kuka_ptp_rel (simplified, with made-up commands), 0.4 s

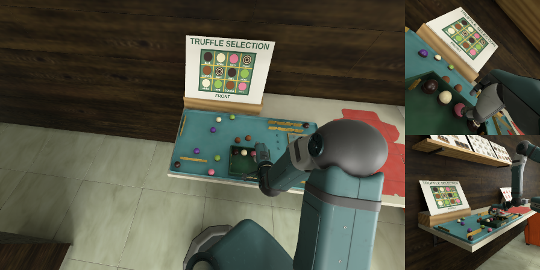R joints -47 47 133 -66 0, 397 382 62, 33 35 -88, 60 64 48, 19, tips 15 23 124, 15 71 125, 7 43 74. Torso joints 710. Base. Head 55 58. Camera -20 229 797, 30 43 -85, 82 -57 0

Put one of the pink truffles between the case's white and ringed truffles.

PTP_REL {A1 -4.07, A2 -0.13, A3 -3.02, A4 0.31, A5 0.10}
GRIP(18.8)
